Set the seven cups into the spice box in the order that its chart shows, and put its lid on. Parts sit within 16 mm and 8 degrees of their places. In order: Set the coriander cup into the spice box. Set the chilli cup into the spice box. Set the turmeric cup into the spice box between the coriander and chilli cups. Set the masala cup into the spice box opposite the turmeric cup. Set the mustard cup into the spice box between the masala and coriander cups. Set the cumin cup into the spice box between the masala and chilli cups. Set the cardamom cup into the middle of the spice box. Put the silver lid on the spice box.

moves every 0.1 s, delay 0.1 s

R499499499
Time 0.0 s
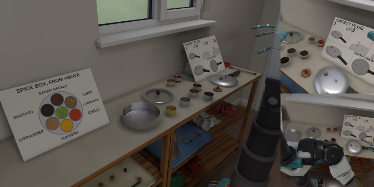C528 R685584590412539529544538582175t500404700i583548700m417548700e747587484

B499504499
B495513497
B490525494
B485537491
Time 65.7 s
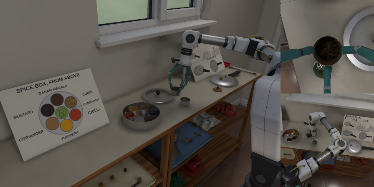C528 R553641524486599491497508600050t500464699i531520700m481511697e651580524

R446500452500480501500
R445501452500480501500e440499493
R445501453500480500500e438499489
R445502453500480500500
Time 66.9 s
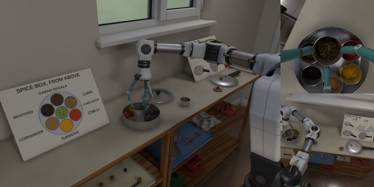C528 R501644480494598483437509577050t500464699i531520700m481511697e592581508

hold
hold
hold
hold
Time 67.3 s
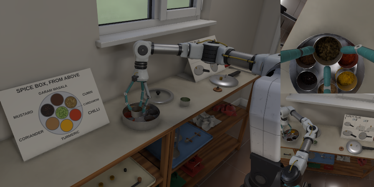C528 R498645478494598483434509575050t500464699i531520700m481511697e590582507

hold
hold
R501506499
R502514499
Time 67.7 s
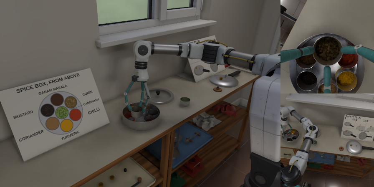C528 R498645478494598483434509575050t500464699i531520700m481511697e590582507

R502523499501500499500
R501528499
R500529498
R500527498
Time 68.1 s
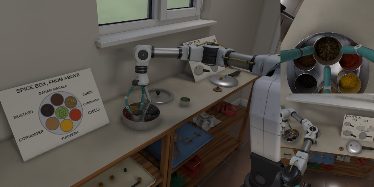C528 R499652478495599484434509575050t500464699i531520700m481511697e590586507

R500522498
R500516498t500506499i493490498
R500509498t500502500i498497500
Rt500499500i501500500
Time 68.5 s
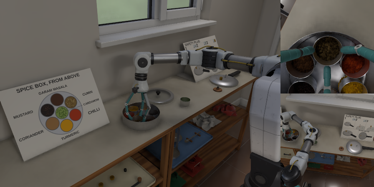C528 R499659478495599484434509575050t500464699i531520700m481511697e590589506

Rt500499500i501501500m499501500
Rt500498500i502501500m498501500
Rt500498500i502501500m497502500
Rt500495500i505502500m492504501
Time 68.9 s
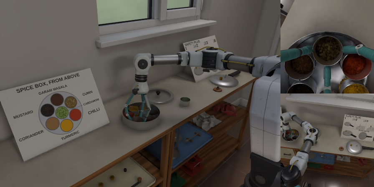C528 R499661478495599484434509575054t500462699i533521700m480512697e590590506

Rt500495500m486508502
Rt500497500i503500500m487507502
Ri500499500m491505501
Rt500501500
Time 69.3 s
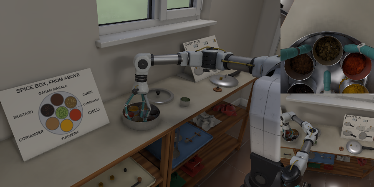C528 R499661478495599484434509575071t500457699i538522700m466519699e590590506

Ri499499500m498501500
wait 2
R500490499
R500479499500501500500
R500462499500506500500
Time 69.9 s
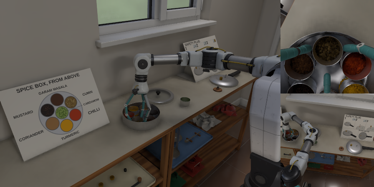C528 R499660478495599484434509575072t500458699i537521700m464521699e590589506

R502451499501512499500t500499500i501500499m499501500
R510450505502517498500
R520458513502521497500i501500500
R533472523502523497500
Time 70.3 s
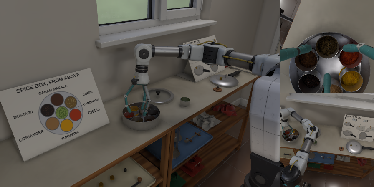C528 R499646479494599485443509582073t500457699i537521699m463521699e591582508

R543483531502523497500
R550491536502523496500
R553495537502523496500
R553498538502523496500
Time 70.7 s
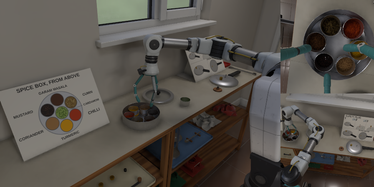C528 R512639488493599489467508594073t500457699i538521700m463521699e604578515

R553501538502523497500e553497518
R553504538503523497500
R553506538503524496500
R553508538502524496500
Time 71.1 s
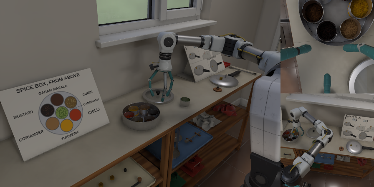C528 R531639502494600493494506600073t500457699i538521700m463521699e622577521

R553510539502523496500
R554512538502523497500
R553514537502522497500
R549514535502521497500
